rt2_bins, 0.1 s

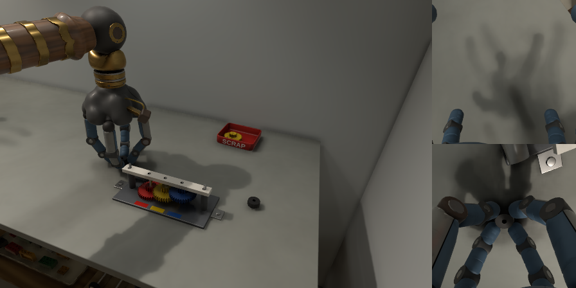R 573 -422 19, 0 0 -100, -41 91 0, 24, tips 0 -21 179, 22 0 179, 0 22 179, -21 0 180. L 516 76 134, -13 -71 -69, -94 -12 31, 195, tips 0 110 179, 110 0 179, 0 -110 179, -110 0 179. Base. Camera 142 -796 374, 82 26 -50, 34 -94 6

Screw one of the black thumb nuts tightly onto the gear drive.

0 128 128 128 128 128 128 245 128 127 127 127 128 126 128 127 126 129 128 126 128 128 128 128 128 128 0 128 128 128 128 128 128 128 128 128 128 128 128 128 128 128
